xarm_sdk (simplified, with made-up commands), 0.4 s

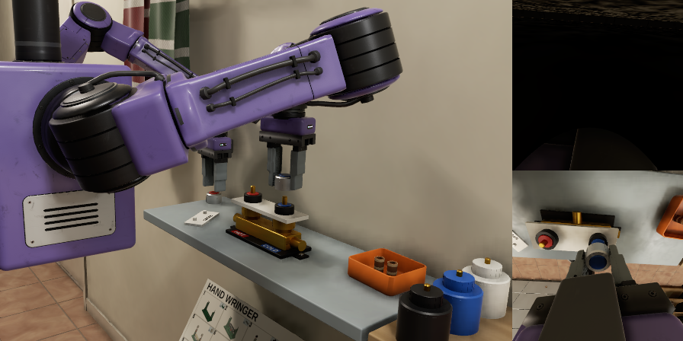R 464 -53 137, 0 0 -100, 33 -94 0, 38. L 501 288 54, 0 -1 -100, -5 -100 1, 56. Base. Camera -95 -771 347, 55 81 -21, 83 -56 3
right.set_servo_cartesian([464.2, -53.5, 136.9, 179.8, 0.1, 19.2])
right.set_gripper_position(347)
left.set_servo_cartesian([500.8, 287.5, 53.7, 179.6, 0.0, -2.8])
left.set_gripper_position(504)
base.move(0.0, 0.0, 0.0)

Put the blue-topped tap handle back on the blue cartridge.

right.set_servo_cartesian([463.7, -54.4, 136.6, 179.9, 0.2, 19.2])
right.set_gripper_position(258)
left.set_servo_cartesian([503.1, 301.9, 47.5, 180.0, -0.3, 4.2])
